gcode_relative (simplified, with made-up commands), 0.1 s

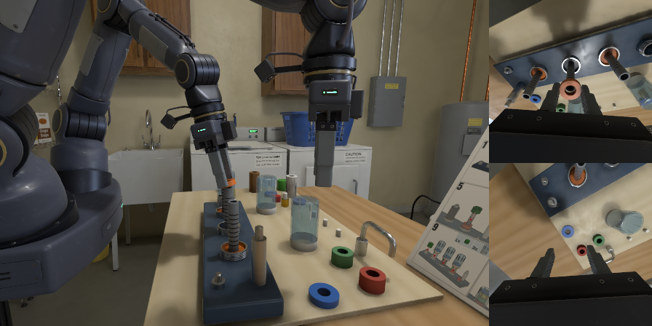R 521 -331 204, 0 0 -100, 49 87 0, 57. L 417 -136 156, 21 -12 -97, 47 88 -1, 37. Base. Camera 315 -646 280, 27 95 -17, 96 -27 0

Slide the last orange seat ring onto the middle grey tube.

T2 G91 G1 X2.1 Y-1.4 Z-1.5 A0.5 B0.5 C0.0 S27.1
